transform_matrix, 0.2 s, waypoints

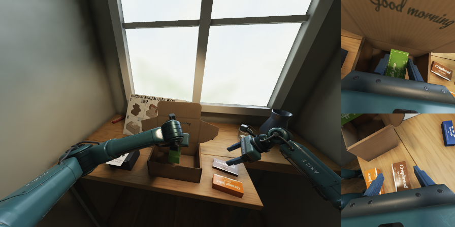R 551 -197 1002, 18 60 -78, 96 -28 0, 82. L 539 58 1050, 63 -1 -78, 0 -100 1, 47. Base. Camera 119 15 1430, 87 15 -46, 17 -99 0
right matrix: 0.216 0.960 0.179 0.551 0.746 -0.280 0.604 -0.197 0.630 0.003 -0.777 1.002; gripper: 0.082
left matrix: 0.779 -0.003 0.626 0.539 0.002 -1.000 -0.007 0.058 0.626 0.007 -0.779 1.050; gripper: 0.047
base: 0.000 0.000 0.000

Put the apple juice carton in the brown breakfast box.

right matrix: 0.216 0.960 0.178 0.551 0.746 -0.280 0.604 -0.197 0.630 0.003 -0.777 1.002
left matrix: 0.779 0.015 0.626 0.554 0.016 -1.000 0.004 0.059 0.626 0.007 -0.779 1.015; gripper: 0.038
